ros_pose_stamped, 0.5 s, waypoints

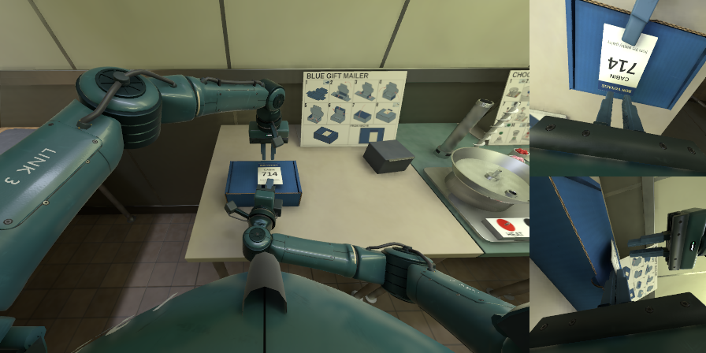R 498 -16 87, 98 -16 -14, 14 -1 99, 0. L 593 -12 119, 12 0 -99, -1 100 0, 17. Base. Head 0 46. Camera 110 0 516, 70 0 -72, 0 -100 0
right_pose: {position: {x: 0.4983, y: -0.0164, z: 0.0872}, orientation: {x: 0.571, y: 0.492, z: 0.420, w: 0.505}}
right_gripper: {position: 0.0000}
left_pose: {position: {x: 0.5933, y: -0.0118, z: 0.1186}, orientation: {x: -0.007, y: 0.998, z: -0.001, w: 0.060}}
left_gripper: {position: 0.0171}
base: {forward: 0.0000, left: 0.0000, turn_left: 0.000}
head: {pan: 0.000, tilt: 0.798}

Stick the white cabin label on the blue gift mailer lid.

right_pose: {position: {x: 0.4982, y: -0.0164, z: 0.0875}, orientation: {x: 0.571, y: 0.493, z: 0.421, w: 0.504}}
left_pose: {position: {x: 0.5933, y: -0.0154, z: 0.1170}, orientation: {x: -0.007, y: 0.998, z: -0.002, w: 0.064}}
base: {forward: 0.0001, left: -0.0001, turn_left: 0.000}
